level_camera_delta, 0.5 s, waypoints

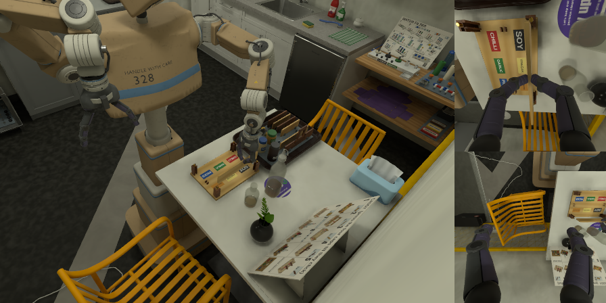R -287 542 581, 1 100 0, 78 0 62, 126, tips 0 -74 146, 0 74 147. L 124 854 782, -6 100 5, 66 8 -75, 0, tips 0 7 145, 0 -8 146. Base. Camera 1947, 5 72 69, 100 -6 0

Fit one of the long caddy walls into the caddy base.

R500500500500500501500i500500500 L500516498499500500500t500476485i500536475 B500500501
